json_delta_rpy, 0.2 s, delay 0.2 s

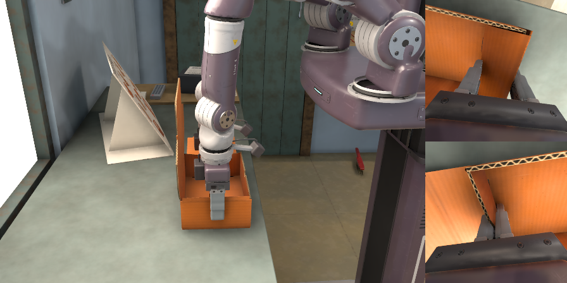R 388 -3 15, 0 0 -100, -2 100 0, 6. L 392 195 47, -1 -7 -100, 1 100 -7, 50. Base. Camera 448 990 574, -6 -90 -42, -100 6 -1

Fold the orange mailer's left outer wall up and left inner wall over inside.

{"right": {"grip": 0.00}, "left": {"position": {"x": -2.8, "y": 4.1, "z": -4.6}, "rotation": {"roll": 3.2, "pitch": -0.4, "yaw": -0.1}, "grip": 0.50}}
